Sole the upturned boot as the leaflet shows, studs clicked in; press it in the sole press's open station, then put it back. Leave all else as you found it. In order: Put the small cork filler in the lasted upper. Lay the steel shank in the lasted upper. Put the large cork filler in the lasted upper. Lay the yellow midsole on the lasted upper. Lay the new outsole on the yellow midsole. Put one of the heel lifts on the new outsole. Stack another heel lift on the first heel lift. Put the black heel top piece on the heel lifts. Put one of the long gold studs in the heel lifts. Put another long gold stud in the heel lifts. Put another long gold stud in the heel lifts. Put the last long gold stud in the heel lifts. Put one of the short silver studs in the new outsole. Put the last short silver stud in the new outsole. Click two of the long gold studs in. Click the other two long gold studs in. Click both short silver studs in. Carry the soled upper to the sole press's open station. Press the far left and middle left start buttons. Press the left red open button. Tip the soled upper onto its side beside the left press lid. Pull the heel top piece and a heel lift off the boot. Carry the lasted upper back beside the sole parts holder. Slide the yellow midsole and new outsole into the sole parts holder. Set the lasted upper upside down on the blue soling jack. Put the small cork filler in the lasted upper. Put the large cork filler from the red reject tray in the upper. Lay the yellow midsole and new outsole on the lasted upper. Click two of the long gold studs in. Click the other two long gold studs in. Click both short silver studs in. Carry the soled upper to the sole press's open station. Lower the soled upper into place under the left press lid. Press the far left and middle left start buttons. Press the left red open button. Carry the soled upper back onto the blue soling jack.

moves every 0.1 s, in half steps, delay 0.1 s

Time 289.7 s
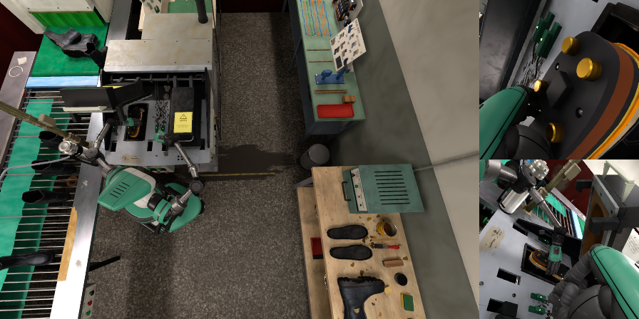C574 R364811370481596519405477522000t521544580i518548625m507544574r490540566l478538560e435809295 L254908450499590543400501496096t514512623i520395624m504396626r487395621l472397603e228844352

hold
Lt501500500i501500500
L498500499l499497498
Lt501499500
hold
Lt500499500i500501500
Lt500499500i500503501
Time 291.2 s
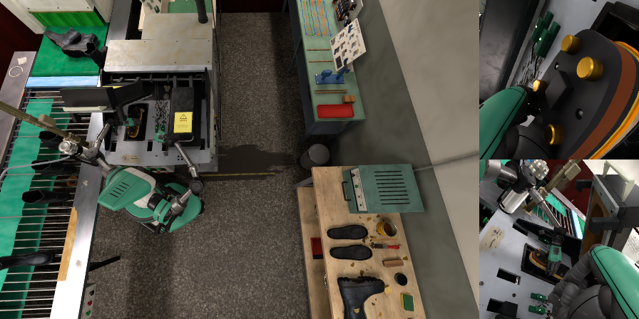C574 R364811370481596519405477522000t521544580i517548625m507544574r490540566l478538560e435809295 L254909450499590543400501496096t515513622i521401626m504394626r487393621l473399604e228844352

Lt501500501
hold
hold
Lt501497501
Lt501496501
Lt500495501i499504501
Lt500495501
hold
Lt500496501
hold
Li500503501
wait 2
Li500505501
Li500505501
hold
Li500503500
hold
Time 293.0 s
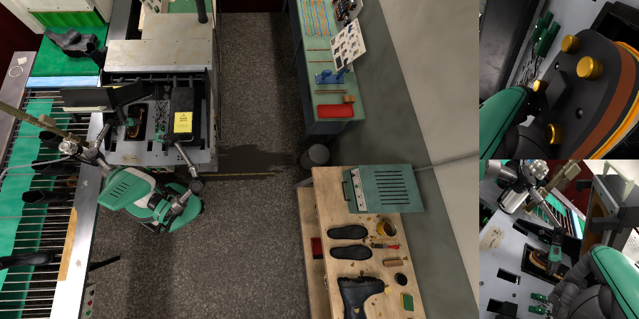C574 R364811370481596519405477522000t521544580i518548625m507544574r490540566l478538560e435809295 L254909450499590543400501496096t515510623i521402626m504394626r487393621l472398604e228844352

hold
Li500503501
Li500504502
hold
Li500505501
Li500507501
Li500505501
L500500500
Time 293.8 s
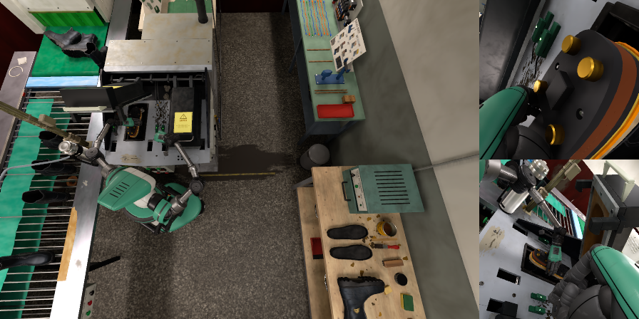C574 R364811370481596519405477522000t521544580i517548625m507544574r490540566l478538560e435809295 L254909450499590543400501496096t515511623i521402626m504394626r487393621l472398604e228844352

L500494500
L500488500
Li500504501
L500492500t500498500
hold
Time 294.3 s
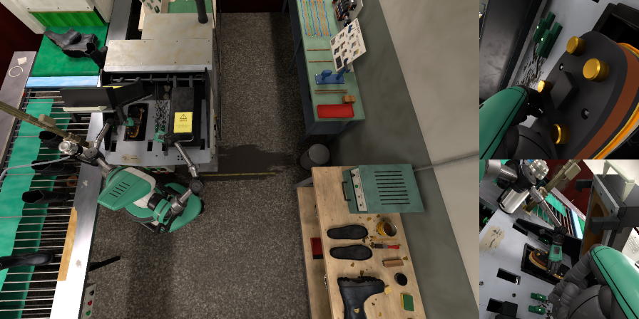C574 R364811370481596519405477522000t521544580i517548625m507544574r490540566l478538560e435809295 L254908450499590543400501496096t516510623i521402626m504394626r487393621l472398603e228843351

hold
Lt499495503i500503501m500502500r500502500l500502501
Lt499494502i500498500m500505500r500506500l500505502
Lt499495501i500497499
Lt500496501i500498500m500504500r500505500l500505502
Li500499500m500504500r500506500l500505502
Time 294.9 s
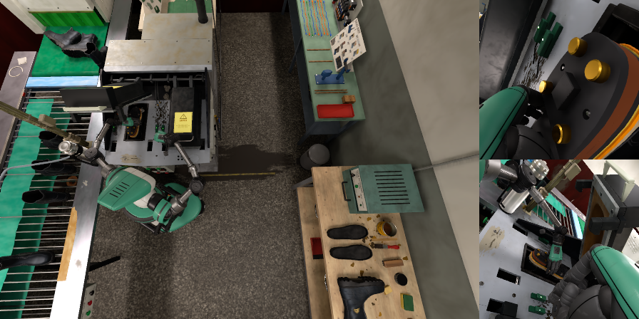C574 R364811370481596519405477522000t521544580i517548625m507544574r490540566l478538560e435809295 L254907450499590543400501496096t515508624i521397625m504398625r487398621l473405607e228843351

Lm500504500r500506500l499506502
Lt500497501m500505500r500506500l499505501
Lm500505500r500500501l499503500
Lm500505500l499499499
Lt500490502i500502501m500501500r500502500l499487496
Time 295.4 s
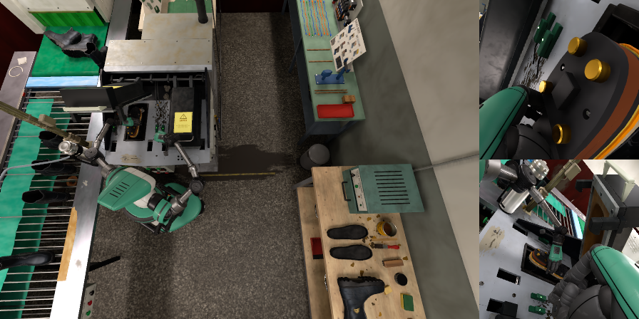C574 R364811370481596519405477522000t521544580i517548625m507544574r490540566l478538560e435809295 L254907450499590543400501496095t515510623i521397625m504404625r487402621l473417611e228843351

Lt500468503i499513503m500506500r500503500
Lt502448498i499525504m500512499r501506501
Lt503441493i499530503m500517499r501510501
Lt503444493m500518499
hold
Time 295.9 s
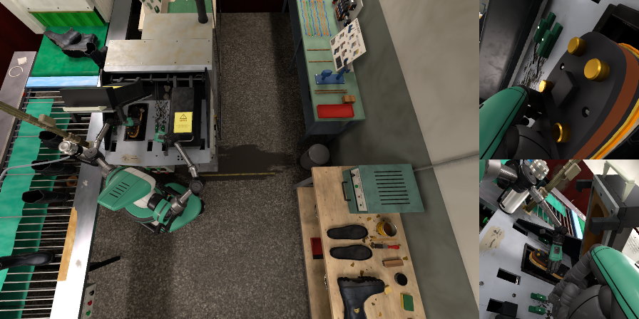C574 R364811370481596519405477522000t521544580i518548625m507544574r490540566l478538560e435809295 L254907450499590543400500496084t516502625i521402626m504404625r488402622l472404607e228843351

Lt502445493
L502502501i500525503
L502504501
hold
L500506500
L500508500t502446493i500530503r500510501
hold
L499510502
Li500526503
L499512502
hold
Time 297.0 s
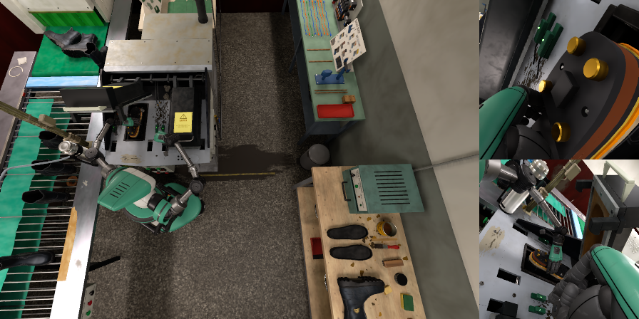C574 R364811370481596519405477522000t521544580i518548625m507544574r490540566l478538560e435809295 L254907450499590543400501496086t515502625i521400626m504404626r487402622l472404607e228843352

L497514501
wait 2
L497506501t500467500i500517503m500511500r500506501
L497500501t500494501i500503501m500502500r500501500
L499498502t500501500i500499500m500499500r500499500l500499500
Lt500501500i500499500m500499500r500498500l500498499
L499498508t500500501i501500500m500498500r500498500
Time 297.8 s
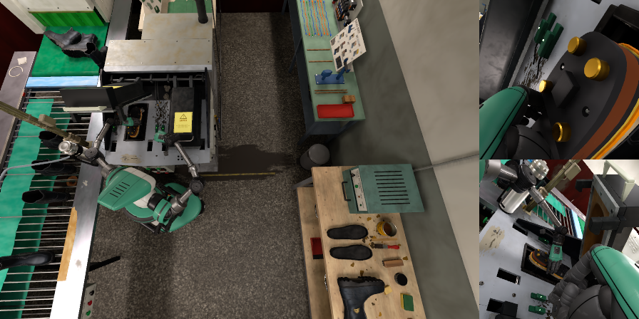C574 R364811370481596519405477522000t521544580i517548625m507544574r490540566l478538560e435809295 L254907450499591543400501496091t516506624i521397625m504403626r487401622l472404607e228843352

L499500514t500489502i500504501m500502500r501503500l500499500
Lt500466501i500515504m500509500r501505500
L500502504t502445494i499526504m501515499r501507501
Lt503442491i499532504m501518499r500510501
Lt502444491
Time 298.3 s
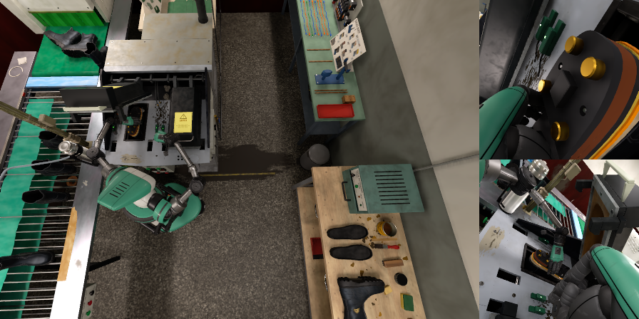C574 R364811370481596519405477522000t521544580i518548625m507544574r490540566l478538560e435809295 L254907452499590543400501496087t516502625i521397625m504403625r488401622l472404606e229845353

Lt502444491m500517499
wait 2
L499504502501500503500
hold
L499506502
hold
L498508499
hold
L497510501
